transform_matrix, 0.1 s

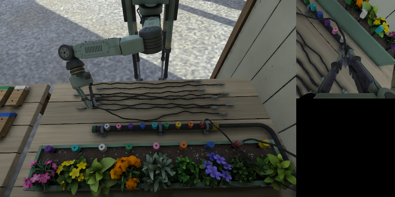R 747 -293 115, 67 29 -68, 65 -67 36, 14. Base. Camera 1123 -18 716, -56 -1 -83, 1 100 -2
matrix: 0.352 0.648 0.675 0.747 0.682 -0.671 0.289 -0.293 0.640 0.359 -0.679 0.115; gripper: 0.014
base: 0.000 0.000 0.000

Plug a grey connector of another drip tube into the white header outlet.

matrix: 0.320 0.515 0.795 0.756 0.542 -0.788 0.292 -0.271 0.777 0.337 -0.531 0.124; gripper: 0.000
